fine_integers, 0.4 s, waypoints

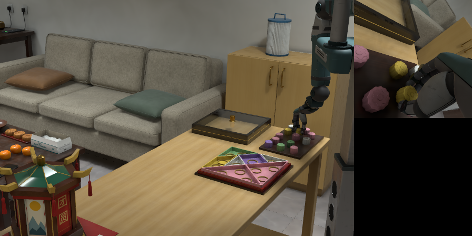R 475 154 46, 2 -5 -100, 92 39 0, 25, tips 16 26 125, 22 66 125, 4 67 126. Base. Camera -1663 601 834, 94 5 -33, 6 -100 1
47543,15414,4588,17144,25797,-457,2538,1559,2603,12454,2157,6621,12501,405,6661,12551,0,0,0

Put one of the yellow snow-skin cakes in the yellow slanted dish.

46180,21342,8588,14862,26902,-647,2425,1545,2690,12437,2158,6656,12491,405,6637,12479,3,0,8
